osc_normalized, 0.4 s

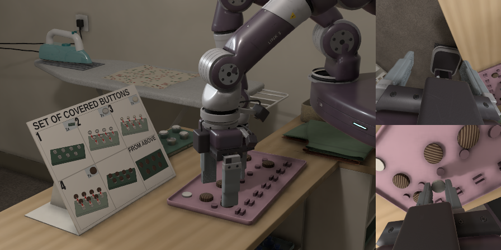R 302 -262 839, 0 0 -100, -97 -25 0, 28. L 535 192 1039, 0 0 -100, 0 -100 0, 94. Base. Camera 910 1104 1503, -31 -89 -33, -95 33 0

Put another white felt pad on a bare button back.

[0.094, -0.481, 0.263, 0.005, 0.002, 0.111, 0.46, -0.001, -0.001, 0.001, 0.000, 0.000, 0.000, -1.00, 0.000, 0.000, 0.000]
